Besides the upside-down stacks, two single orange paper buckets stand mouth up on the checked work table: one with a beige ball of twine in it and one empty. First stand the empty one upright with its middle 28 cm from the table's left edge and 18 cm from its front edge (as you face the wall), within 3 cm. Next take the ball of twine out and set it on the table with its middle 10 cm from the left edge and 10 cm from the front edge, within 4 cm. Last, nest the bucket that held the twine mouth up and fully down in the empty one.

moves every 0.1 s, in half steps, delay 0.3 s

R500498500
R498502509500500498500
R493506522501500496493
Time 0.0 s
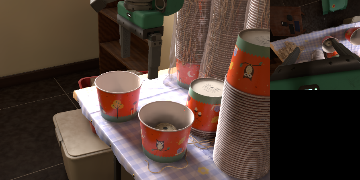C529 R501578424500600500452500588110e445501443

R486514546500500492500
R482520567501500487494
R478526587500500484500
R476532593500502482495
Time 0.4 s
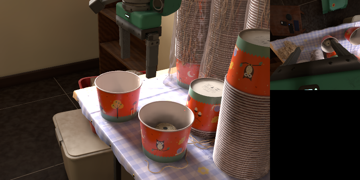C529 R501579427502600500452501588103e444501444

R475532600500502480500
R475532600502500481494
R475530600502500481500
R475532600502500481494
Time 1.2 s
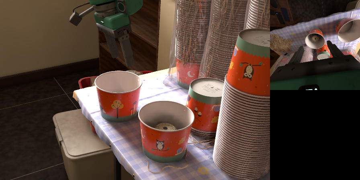C529 R491593466527596499454514588080e425496467

R474538598502500481500
R476538597502500481494
R474536598502500481500
R476538597502500481495
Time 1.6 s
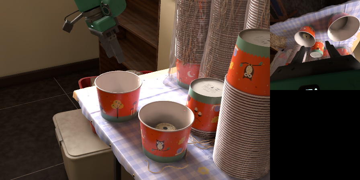C529 R486601487540591499458520588069e418498483

R476540597502500481500
R476542595502500481494
R474544596500500482500
R478544595500498480495
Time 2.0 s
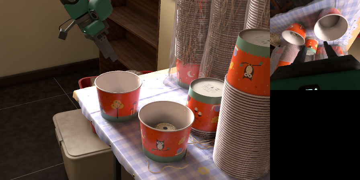C529 R482609505551586499461524589058e411505503

R479544591502498481500
R479544582502500483500
R480536568501500487500
R486524548500500490500
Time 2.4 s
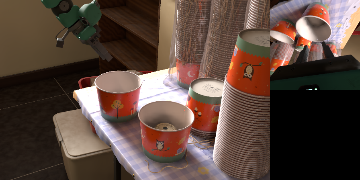C529 R477619527564577499465530589047e402518528

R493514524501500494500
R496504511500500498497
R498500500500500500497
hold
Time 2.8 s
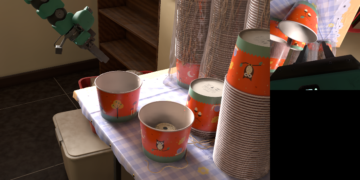C529 R473627540571571499468533589047e391532546

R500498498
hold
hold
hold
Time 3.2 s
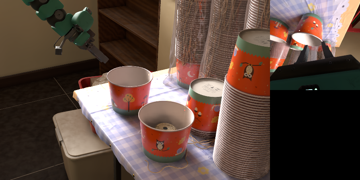C529 R473627541571570499468533589044e389534547

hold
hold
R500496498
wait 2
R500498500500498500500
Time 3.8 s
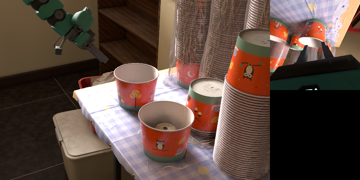C529 R473627540571570499468533589044e390534547

R506498507500494500500
R513502513500488500500
R522506524500480502500
R527508531500472502500
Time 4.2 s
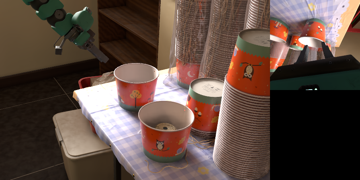C529 R473627540571570500468533589044e390533547

R532508536502466500500
R533512538502464500497
R537518539502466500500e595498457
R538528535502472500500e592510463
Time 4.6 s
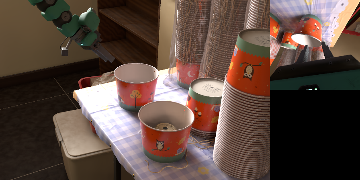C529 R478629546570571510454533582044e399531544

R538534524504482499491e576528481
R532540513504492499487
R524536505
R517524504
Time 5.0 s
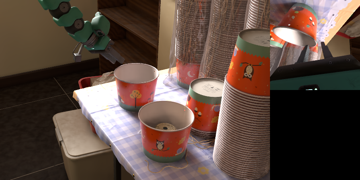C529 R486634553566571525438533571032e417531536

R509508504500498500500
hold
hold
R498496500502500500472
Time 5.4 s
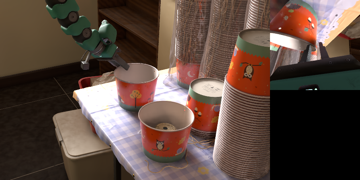C529 R491641554565571527436532570028e425538537

hold
hold
R500498500
hold
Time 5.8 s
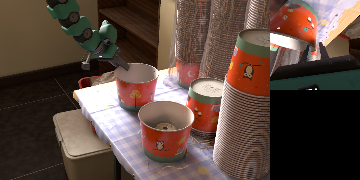C529 R491641554565571527436532570028e426538537

hold
R500496498
R500486498
R500476500
R498470500
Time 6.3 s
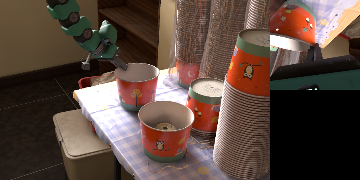C529 R491641554565571527436532570005e426538536

R498472500
R500480500
R500492500
hold
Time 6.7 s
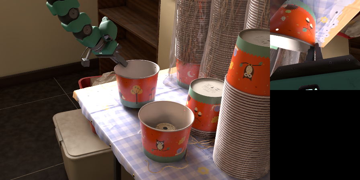C529 R491637554565571528436532570005e425535535

hold
R506496489500502500500
R513496475500506500500
R523496456502510502500
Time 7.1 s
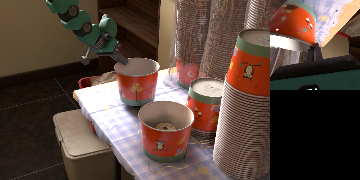C529 R491635554565571528436532570005e424534535

R531498444503514503500
R535502435503518505500
R534508439503516503500
R525514454502510502500
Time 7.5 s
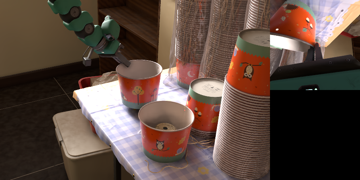C529 R495635548566571525439531573005e427533532

R514518472
R507518486
R503516493
R500510498
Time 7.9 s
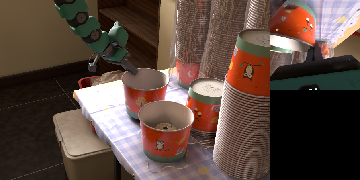C529 R501638537566572521445528579005e435534523

R500504498500500500524
R500500500
hold
hold
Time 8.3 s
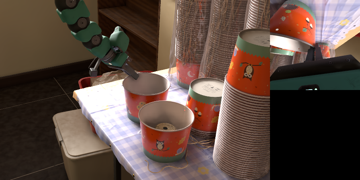C529 R502641536566572520445528579005e437537523

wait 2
R489486498
R481472498500502500503
R471454496501506504500
R470448494502510508508
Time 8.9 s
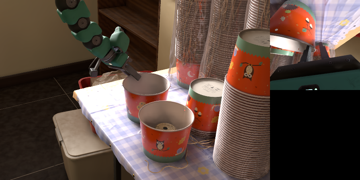C529 R502641536566572520445528579029e438537523

R479454478502512510500
R498468462503514512508
R518480435503520516500
R535484417504524520509
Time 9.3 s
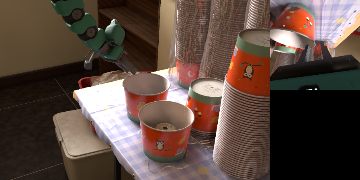C529 R498635535565573519447526581037e431530522

R544490404505526521500
R546492402505526521509
R546494404503528522500
R548494403503528522508
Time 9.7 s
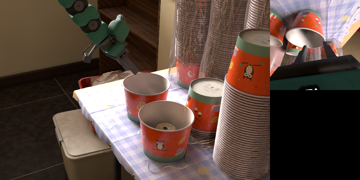C529 R498629525560579513455520587054e434523511

R546496404505528521500
R546500402505528521509
R547506406504528520500
R545512406502528520508
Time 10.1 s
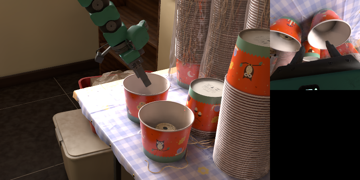C529 R508628505548587506470510595071e445520495

R544514410504526520500
R538518420504524518500
R527514439503518512500
R518508461500510508500
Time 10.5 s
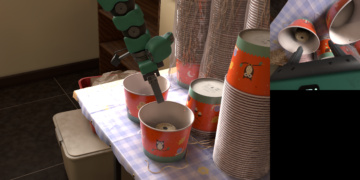C529 R518629484535594501488503599088e456523481

R510504481
R505498493500502500503
hold
hold
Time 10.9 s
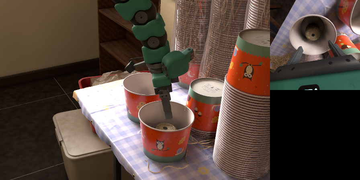C529 R525633469523597499504500600088e465529472

hold
hold
hold
hold
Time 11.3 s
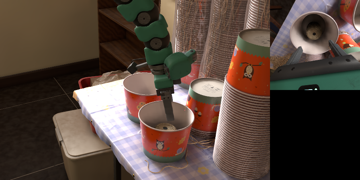C529 R526633468523597499505500600091e466529471

R498512500
R498530500
R500554500
R500568502500498498500
R498580502
R498580502
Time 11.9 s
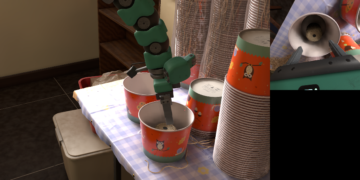C529 R526637468522597499505500600091e467531471

R500568500
R498556500
R498540500
R500526500
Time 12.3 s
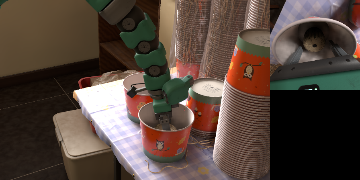C529 R526652468523597499504500600091e472542471

R498510500
hold
R498498500498498500460
R500498500498500500460
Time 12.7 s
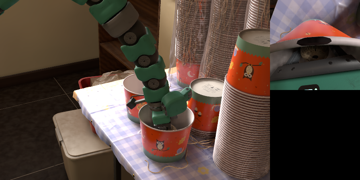C529 R526662468523597499504500600091e475550471

R500498500500500500460
R500496498500500500460
R498496498500500500490
R498496500500500500490
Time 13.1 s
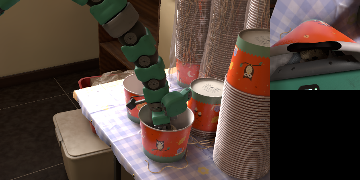C529 R526662469523597498504501600072e475550472

R500494500500500500490
R500480500
R500464498
R500454498
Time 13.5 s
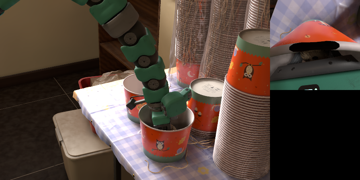C529 R526662469523597499503501600072e475550471

R500456500
R500472500
hold
hold
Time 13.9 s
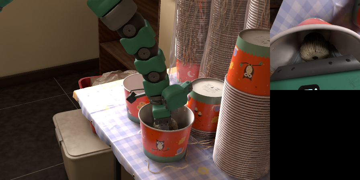C529 R526656468523597499504501600072e473546472

R498498500
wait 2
R498480500
R500460500
R500430500
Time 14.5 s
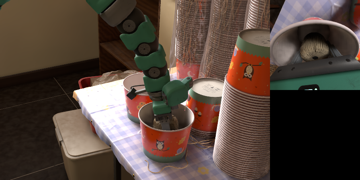C529 R526654468523597499504501600072e473543472

R500410500
R497396505
R491400514500498502500
R477424536500492502500
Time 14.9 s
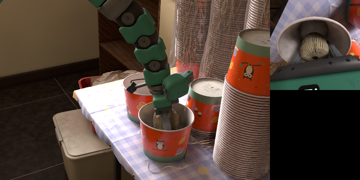C529 R526647469523597499504501600072e470538472

R462448560500486500500
R446476580500482500500
R438490590500478502500
R435496594502476502500
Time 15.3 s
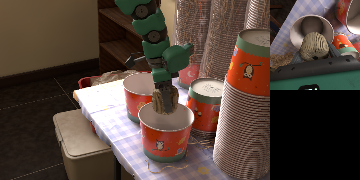C529 R524628472523597499501501600072e463525474

R437496596502476500500
R434498599502476502500
R434494599500476502500
R435496596500478502500
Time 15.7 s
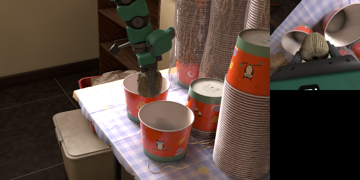C529 R512625490523597502487501599072e454519485

R435498596502478500500
R435498596502476500500
R433496597500476502500
R433500597500476502500
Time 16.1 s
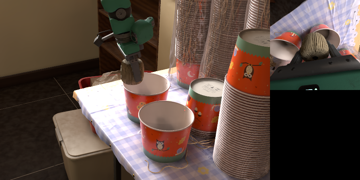C529 R499625510522597506471501596072e445516498

R435508596502476502500
R438526590502478502500
R446548580502482500500
R460574562502488500500
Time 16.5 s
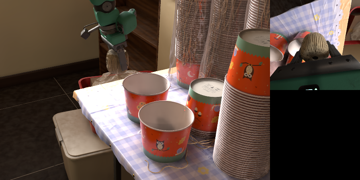C529 R486625530521597509455501589072e436515510

R472592541
R484604522
R489604506
R496586499
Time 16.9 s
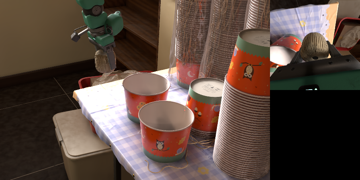C529 R475635546519597512444501583072e433521523

R498566498
R500542500
R498530498
R500514498
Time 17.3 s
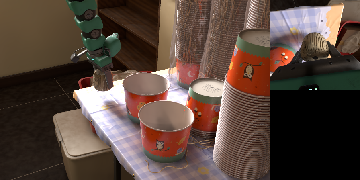C529 R473654549519597512443500582072e441537529

R500504500500500498524
hold
R498498500500500500500
hold
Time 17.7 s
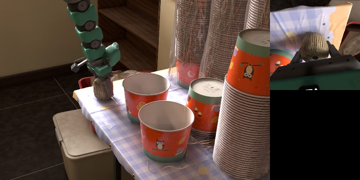C529 R473664549519597513443500582072e444543530

hold
hold
hold
hold
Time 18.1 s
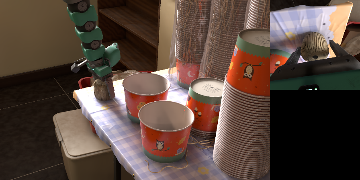C529 R473664549519597513443501582096e444543531

R498482498
R495462497
R492434493
R490414492502504498495
R488396490505514495500
R484392485506524490496
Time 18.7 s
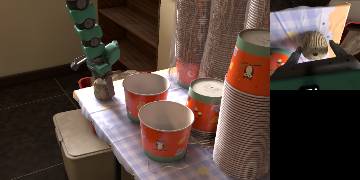C529 R472662549519597513443500582096e442540530

R491404469508528488500
R502420452508528488495
R521438428510530490500
R531456409510532488495
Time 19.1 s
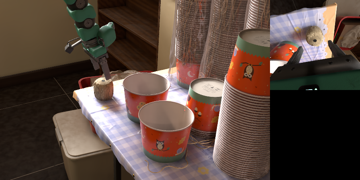C529 R470641547525596514451500587087e430524525

R540474393508532488500
R544484394507532486495
R548488393509532486500
R546490394509532486495
